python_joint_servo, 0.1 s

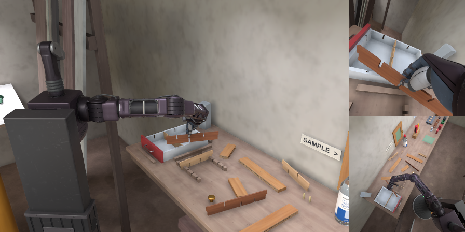R joints 86 85 -115 68 144 -44 -59, 417 -508 989, -4 17 -98, 96 27 0, 0, tips 13 33 104, 19 45 106, 5 45 105, -8 32 50, -18 34 44. Torso joints 782. Base. Camera -1120 -621 1796, 91 11 -41, 10 -99 -5
arm.servo_j([1.501, 1.479, -2.011, 1.180, 2.511, -0.765, -1.026])
arm.gripper.move(0.000)
arm.move_thumb(0.013, 0.033, 0.104)
arm.move_index(0.019, 0.045, 0.106)
arm.move_middle(0.005, 0.045, 0.105)
arm.move_ring(-0.008, 0.032, 0.050)
arm.move_little(-0.018, 0.034, 0.044)
torso.move(0.782)
base.move(0.000, 0.000, 0.000)

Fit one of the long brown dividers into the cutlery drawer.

arm.servo_j([1.503, 1.480, -2.011, 1.183, 2.507, -0.763, -1.022])
arm.move_thumb(0.017, 0.062, 0.087)
arm.move_index(0.016, 0.029, 0.097)
arm.move_middle(0.004, 0.030, 0.096)
base.move(-0.013, -0.021, 0.120)
